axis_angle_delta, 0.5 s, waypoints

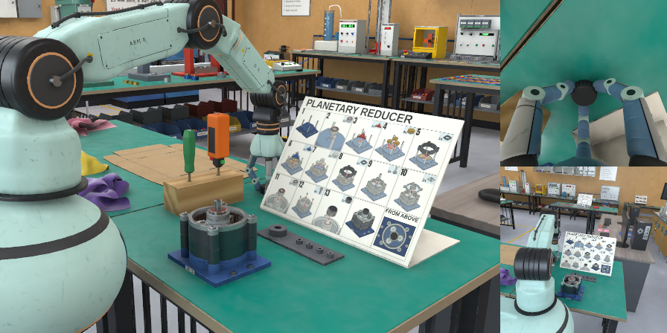R 638 169 16, -1 0 -100, 37 -93 0, 33, tips 0 -24 146, 22 13 146, -21 12 145. Base. Camera -274 -807 452, 63 73 -27, 75 -66 0

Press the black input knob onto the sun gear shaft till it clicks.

position: 0.0 0.0 1.2; gripper: 1.8; thumb: 0.0 2.4 -1.2; index: -3.0 -1.7 -1.9; middle: 2.9 -1.6 -1.9
base: 0.0 0.0 0.0
